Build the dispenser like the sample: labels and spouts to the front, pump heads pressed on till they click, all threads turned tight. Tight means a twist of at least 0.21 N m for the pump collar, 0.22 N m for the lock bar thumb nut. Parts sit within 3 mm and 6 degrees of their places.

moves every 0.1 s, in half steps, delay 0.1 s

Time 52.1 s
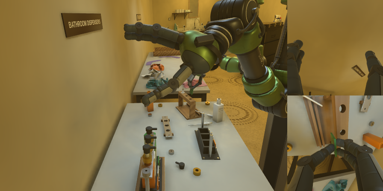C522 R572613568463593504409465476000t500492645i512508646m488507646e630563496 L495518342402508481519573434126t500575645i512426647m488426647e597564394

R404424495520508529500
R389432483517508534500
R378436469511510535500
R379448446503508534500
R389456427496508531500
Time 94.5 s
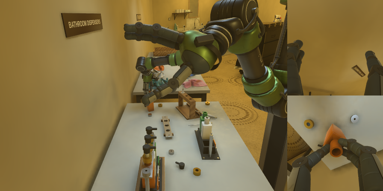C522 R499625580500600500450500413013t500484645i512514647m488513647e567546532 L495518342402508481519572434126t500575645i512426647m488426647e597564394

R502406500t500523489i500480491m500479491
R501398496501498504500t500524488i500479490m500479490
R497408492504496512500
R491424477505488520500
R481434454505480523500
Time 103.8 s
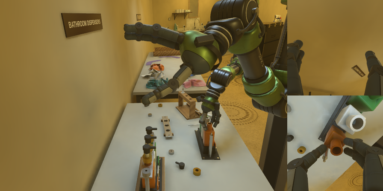C522 R568623457503600503583496556035t500473645i512526647m488525646e636561531 L495518342402508481519573434126t500575645i512426647m488426647e597564394

R502436502
R502440502i500503500
R502456500
R502474500
hold
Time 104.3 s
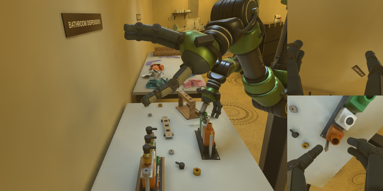C522 R568612457503600502583496556051t500465645i512533646m488534646e636561531 L495518342402508481519573434126t500575645i512426647m488426647e597564394

hold
hold
hold
B500495500
B500482500
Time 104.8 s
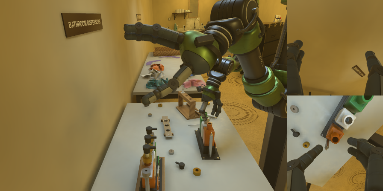C522 R568610457503600503583496556052t500465645i512534646m488534646e636561531 L495518342402508481519573434126t500575645i512426647m488426647e597564394

B499466500
B499455500
B499452500
B499456500
B499469500
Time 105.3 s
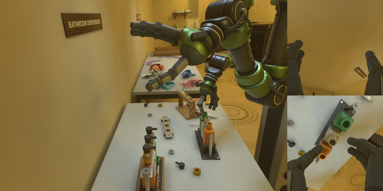C522 R570610477503600502583496556052t500465645i512534646m488534646e639560548 L497517363402508481519572434126t500575645i512426647m488426647e599564411

B500486500
hold
hold
hold
hold
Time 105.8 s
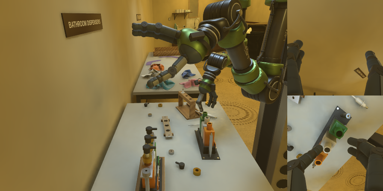C522 R571611480503600503583495556052t500465645i512534646m488534646e638561555 L497519365402509481519573434126t500575645i512426647m488426647e600564418

hold
hold
hold
hold
hold
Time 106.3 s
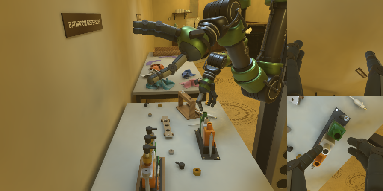C522 R571611482503600502583496556052t500465645i512534646m488534646e639561556 L498517368402508481519572434126t500575645i512426647m488426647e600564419

hold
hold
hold
R486500516500504500500
R464500531500510500500
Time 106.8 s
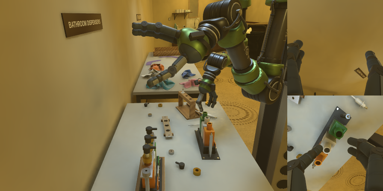C522 R571611481503600503583496556052t500465645i512534646m488534646e639561556 L498518367402508481519573434126t500575645i512426647m488426647e600564418

R434500550500524502500
R410500565500536502500
R392502578501544504500
R381506585501548504500
R377514590501548504500
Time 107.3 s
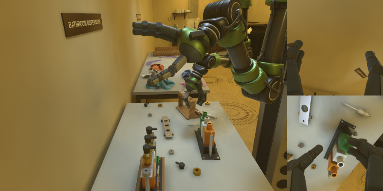C522 R555611493503600502593496538052t500465645i512534646m488534646e640562549 L498518367402508481519573434126t500575645i512426647m488426647e600564418

R377522590501546504500
R383536587501540504500
R392550580501536504500
R410574567501528504500
R433594552499520504500
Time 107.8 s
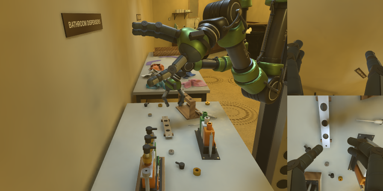C522 R531618511502600500600498509052t500465645i512534646m488534646e631564538 L498518367402508481519573434126t500575645i512426647m488426647e600564418

R456614534499512504500
R476622519501508504500
R489608510501504504500
R499584504
R500550502
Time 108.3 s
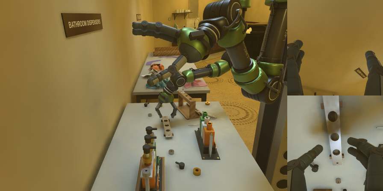C522 R523640516501600500600499501052t500465645i512534646m488534646e623565535 L498518367402508481519573434126t500575645i512426647m488426647e600564418

hold
hold
hold
hold
R504512499t500502500i500499500m500499500
R504526499t500508498i500494499m500494499
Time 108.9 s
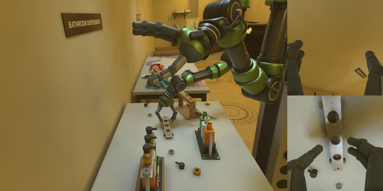C522 R523644517500600500600500501052t500465645i512534646m488534646e622565535 L498518367402508481519573434126t500575645i512426647m488426647e600564418

R504540499t500502500i500498500m500499500
R502546500t500508499i500493499m500493499
R502542500t500499501i500500501m500499501
R502534500t500498501
R502522500500500500500
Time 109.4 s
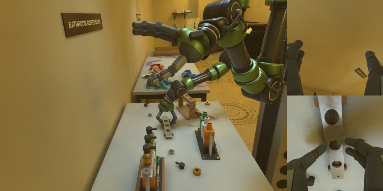C522 R523653516500600500600500501041t500471645i512529646m488529646e619565535 L498518367402508481519573434126t500575645i512426647m488426647e600564418

Ri500501500m500501500
hold
Rt500504500i500495500m500495500
Rt500505500
Rt500505500i500495500m500495500
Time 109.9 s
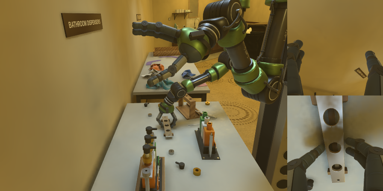C522 R523655516500600500600500501041t500470646i512528647m488528647e618564534 L498518367402508481519573434126t500575645i512426647m488426647e600564418

Rt500505500i500494500m500495500
Rt500499500i500499500m500495500
Rt500507498i500495499m500495499
Rt500515495i500489497m500490497
Rt500521492i500485495m500486495
hold
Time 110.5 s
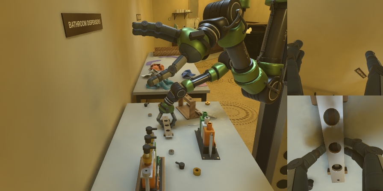C522 R523655516500600500600500501033t500474645i512524647m488524647e618564534 L498518367402508481519573434126t500575645i512426647m488426647e600564418

Ri500484495m500484495
Rt500518494
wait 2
R502476502
R502452502
R504416499
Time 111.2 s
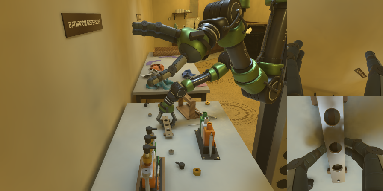C522 R523653516500600500600500501032t500475644i512525647m488525647e618564534 L498518367402508481519573434126t500575645i512426647m488426647e600564418

R507388495500502500500
R516366486
R529360476500504500500
R549366459500504500500
R567380442500506500500
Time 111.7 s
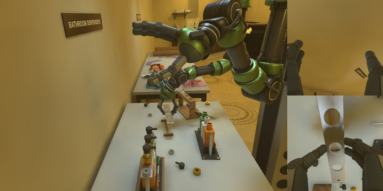C522 R526630514500600500600500499032t500475644i512525647m488525647e626564536 L498518367402508481519573434126t500575645i512426647m488426647e600564418

R584400426500506498500
R595418414500506498500
R604436407500506498500
R610448404500506500500
R611460400498506500500
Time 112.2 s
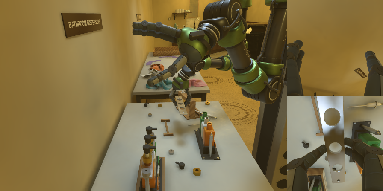C522 R543611497500600500600500495032t500475644i512525647m488525647e633564542 L498518367402508481519573434126t500575645i512426647m488426647e600564418

R613470399498506500500
R607484402
R600496409500504498500
R581518428
R561538447500502498500
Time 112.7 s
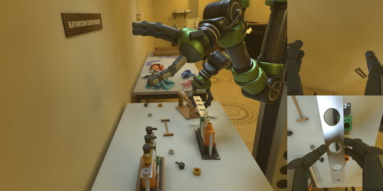C522 R564606477499600500600501492032t500475644i512525647m488525647e630563547 L498518367402508481519573434126t500575645i512426647m488426647e600564418

R536552469
R520554485
R507540495
hold
hold
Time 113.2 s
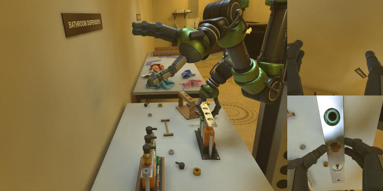C522 R570616471500600500600500491032t500475644i512525647m488525647e627564546 L498518367402508481519573434126t500575645i512426647m488426647e600564418

hold
Rt500517495i500483494m500483494
hold
hold
R502500502498502498500
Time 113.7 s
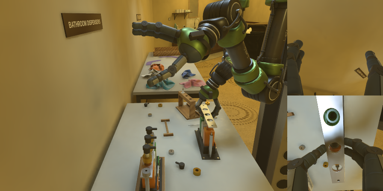C522 R570616471500600500600500491032t500475645i512524646m488524646e627564546 L498518367402508481519573434126t500575645i512426647m488426647e600564418

R503502504496502499500
R503506504494502497500
R503508506492500497500
R503508504492500497500
R503510504
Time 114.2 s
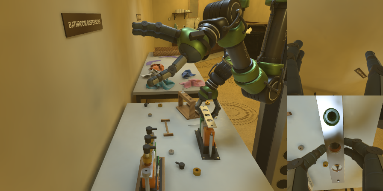C522 R570617472502600496600498490032t500474645i512524646m488524646e628564547 L498518367402508481519573434126t500575645i512426647m488426647e600564418

R502510502
R502508502
R500504500
R500504500
R502504500
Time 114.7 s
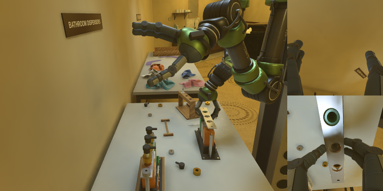C522 R570619472502600495600497490032t500474645i512524646m488524646e629563548 L498518367402508481519573434126t500575645i512426647m488426647e600564418

R502504502
hold
R502504502
R502506502502500500500
R502510500506500499500
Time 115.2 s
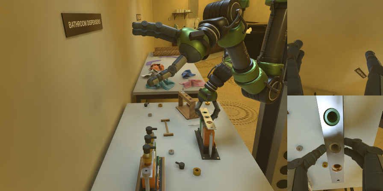C522 R570620472502600495599497490032t500474645i512524646m488524646e629563548 L498518367402508481519573434126t500575645i512426647m488426647e600564418

R502512500510500499500
R502512500510500499500
R502514500
R502512500
R502514502
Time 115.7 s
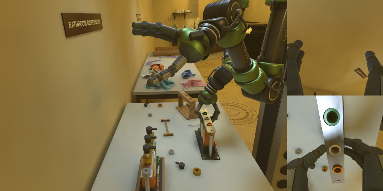C522 R570623472503600500599497490032t500474645i512524646m488524646e627564545 L498518367402508481519573434126t500575645i512426647m488426647e600564418

R502514502
R502514502
R502514502
R502514502
R502510502
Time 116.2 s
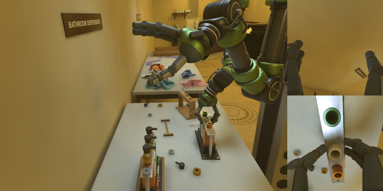C522 R570626472503600500599497490032t500474645i512524646m488524646e627564545 L498518367402508481519573434126t500575645i512426647m488426647e600564418

R502498502
hold
hold
hold
hold
hold
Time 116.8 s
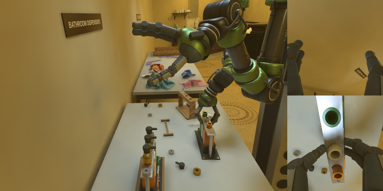C522 R570626472503600500599497490032t500474645i512523646m488523646e627564545 L498518367402508481519573434126t500575645i512426647m488426647e600564418

Rt500515496i500488497m500488497
Rt500506499i500495499m500495499
Rt500499500i500501500m500501500
Rt500498500i500502500m500502500
Rt500497500i500503500m500503500
Rt500496500i500503500m500503500
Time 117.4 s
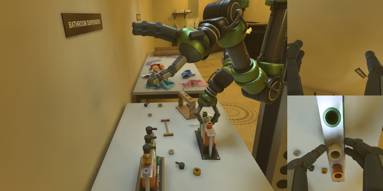C522 R570626472503600500599497490037t500472645i512526647m488526646e627564545 L498518367402508481519573434126t500575645i512426647m488426647e600564418

Rt500495500i500505500m500505500
Rt500497500
Ri500503500m500503500
Rt500499500
R502498500i500501500m500501500
R502480502
R502456502t500503500i500498500m500498500
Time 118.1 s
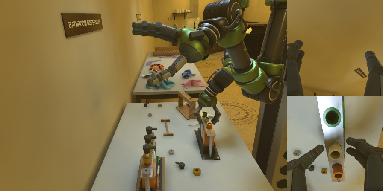C522 R570626472503600500599497490047t500467645i512531647m488531647e627564545 L498518367402508481519573434126t500575645i512426647m488426647e600564418

R501432504t500504499i500496499m500497499
R495420511500502500500t500502500i500498500m500498500
R480426529500506502500t500505499i500496499m500496499
R461440550500510502500t500500501i500500501m500500501
R436460580502516502500
